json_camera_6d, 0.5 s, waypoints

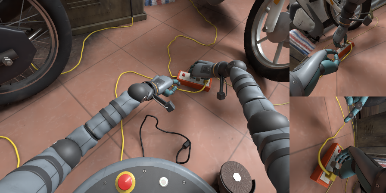R 263 -95 763, 23 7 97, -94 -25 24, 22, tips 14 29 124, 21 66 126, 4 66 125, -12 66 122, -28 69 109. L 99 -9 666, 26 40 88, -56 80 -20, 0, tips 33 -78 94, 29 -110 121, 5 -40 64, -10 -38 59, -22 -38 55. Camera 640, 0 -56 -83
{"right": {"position": [0.263, -0.095, 0.763], "rotation": [-0.262, 0.965, -0.004, -0.937, -0.253, 0.239], "gripper": 0.022, "thumb": [0.014, 0.029, 0.124], "index": [0.021, 0.066, 0.126], "middle": [0.004, 0.066, 0.125], "ring": [-0.012, 0.066, 0.122], "little": [-0.028, 0.069, 0.109]}, "left": {"position": [0.099, -0.009, 0.666], "rotation": [0.786, 0.439, -0.436, -0.560, 0.804, -0.200], "gripper": 0.000, "thumb": [0.033, -0.078, 0.094], "index": [0.029, -0.110, 0.121], "middle": [0.005, -0.040, 0.064], "ring": [-0.010, -0.038, 0.059], "little": [-0.022, -0.038, 0.055]}}

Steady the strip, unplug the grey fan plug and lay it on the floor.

{"right": {"position": [0.265, -0.091, 0.766], "rotation": [-0.262, 0.965, -0.007, -0.937, -0.253, 0.241], "gripper": 0.018, "thumb": [0.015, 0.027, 0.124], "index": [0.021, 0.063, 0.126], "middle": [0.004, 0.058, 0.125], "ring": [-0.012, 0.057, 0.122], "little": [-0.028, 0.057, 0.109]}, "left": {"position": [0.099, -0.008, 0.666], "rotation": [0.786, 0.439, -0.436, -0.560, 0.804, -0.201], "gripper": 0.000, "thumb": [0.033, -0.078, 0.095], "index": [0.029, -0.110, 0.121], "middle": [0.005, -0.040, 0.064], "ring": [-0.009, -0.038, 0.059], "little": [-0.021, -0.038, 0.055]}}
